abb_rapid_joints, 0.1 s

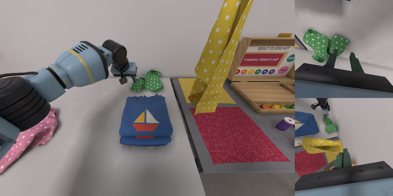R joints 164 38 -66 87 88 -100 -42, 541 -203 1269, 73 17 -66, 67 1 74, 2. L joints 126 12 -83 50 75 -69 -146, 775 93 855, 47 -15 -87, 13 99 -10, 39. Torso joints 265. Base. Head 0 40. Camera 241 0 1175, 77 0 -64, 0 -100 0
T_ROB_R: MoveAbsJ [163.6,37.5,-66.3,87.1,87.7,-99.6,-42.4], vmax, fine, tool0;
T_ROB_R: g_MoveTo 1.9;
T_ROB_L: MoveAbsJ [126.0,11.7,-82.6,50.3,74.6,-68.7,-146.1], vmax, fine, tool0;
T_ROB_L: g_MoveTo 38.7;
Set_torso [265.2];
Set_base [0.0,0.0,0.0];
Set_head [0.0,39.9];

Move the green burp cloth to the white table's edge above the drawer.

T_ROB_R: MoveAbsJ [163.6,37.6,-66.3,87.2,87.6,-99.6,-42.3], vmax, fine, tool0;
T_ROB_R: g_MoveTo 0.0;
T_ROB_L: MoveAbsJ [125.3,10.9,-83.1,49.1,74.1,-67.1,-152.6], vmax, fine, tool0;
Set_base [-0.3,0.0,0.0];
Set_head [0.0,39.8];
